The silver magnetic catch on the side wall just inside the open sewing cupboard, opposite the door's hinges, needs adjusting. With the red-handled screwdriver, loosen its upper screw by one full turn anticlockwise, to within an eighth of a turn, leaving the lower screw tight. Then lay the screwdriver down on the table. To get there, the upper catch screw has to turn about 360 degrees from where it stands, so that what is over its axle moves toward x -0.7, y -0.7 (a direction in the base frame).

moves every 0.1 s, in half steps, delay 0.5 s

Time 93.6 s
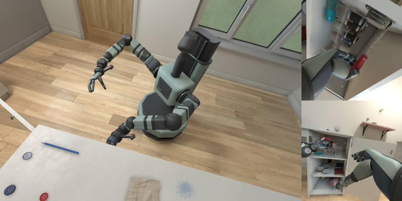C550 R441671404536560428439457433081t513490603i518589604m503590605r489590602e476640514 L466659303462417460536447577017t510476604i520448605m505447605r492468549e549643341

hold
hold
hold
L504498500504500500500
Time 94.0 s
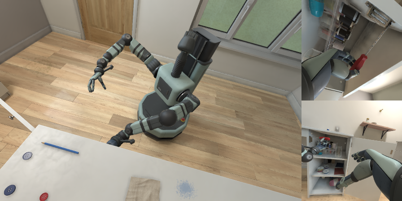C550 R441671404536560428439457433081t513490603i518589604m503590605r489590602e476640514 L466659303467408478541465584017t510476604i520448605m505447605r492468549e544644345

L502498499508498498500
L500498500514498496500
L498498501521496493500
L495496502524496491500
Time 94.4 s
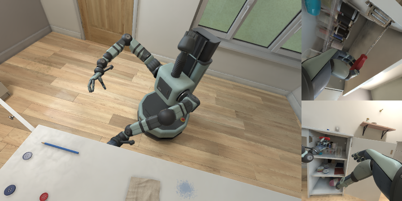C550 R441671404536560428439457433081t513490603i518589604m503590605r489590602e476640514 L466659303467408480542467585017t510476604i520448605m505447605r492468549e544645345

L492496502529496491500
L489496505535496490500
L489492505541496488500
L488490508546496485500
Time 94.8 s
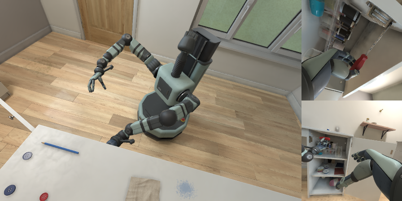C550 R441671404536560428439457433081t513490603i518589604m503590605r489590602e476640514 L466659303465411471539458582017t510476604i520448605m505447605r492468549e547644343

L490488511550496484500e498546486
L494486520552498485500e480540505
L499484527552500485500e469528519
L505490526544502486500
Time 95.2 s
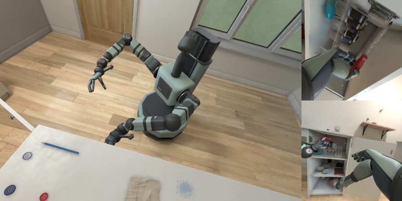C550 R441671404536560428439457433081t513490603i518589604m503590605r489590602e476640514 L463658303460424449533436570017t510476604i521448605m505447605r492468549e552647336

L508492523537504490500
L504492527533506491500e484454527
L506490528537504490500e498400538
L513484529544502486500e506386546
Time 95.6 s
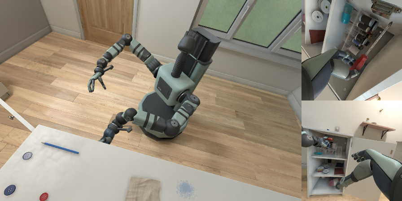C550 R441671404536560428439457433081t513490603i518589604m503590605r489590602e476640514 L461657306453453426523412542017t510476604i521448605m505447605r492468549e550655336

L519484527552500483500e509404549
L514488531553504482500e502430548
L509490529546504485500e498452543
L507492521535504490500e493472534
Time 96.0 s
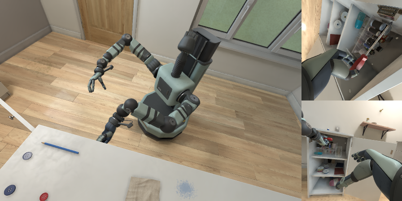C550 R441671404536560428439457433081t513490603i518589604m503590605r489590602e476640514 L462657311447477418516403517017t510476604i521448605m505447605r492468549e547646341

L506494513520502495500e494486520
Le495494509
L501500502502500499500
hold
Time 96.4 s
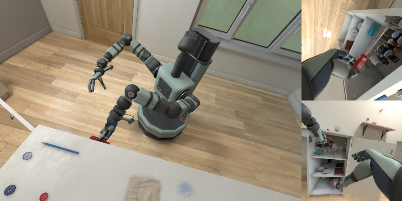C550 R441671404536560428439457433081t513490603i518589604m503590605r489590602e476640514 L464656317445512417504402482017t510476604i521448605m505447605r492468549e548630350

L502500499
hold
R502496499 L504496500
R502488499e498492496 L503488501e498492501
